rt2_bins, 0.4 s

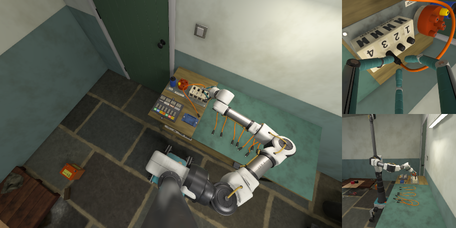R 667 51 145, 46 47 -76, 62 45 65, 26, tips 0 -19 200, 17 10 200, -17 10 200. Base. Camera 44 20 1069, 32 18 -93, 47 -88 0

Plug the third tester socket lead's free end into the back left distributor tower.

0 110 127 154 128 128 128 217 128 127 128 128 128 128 128 128 128 128 128 128
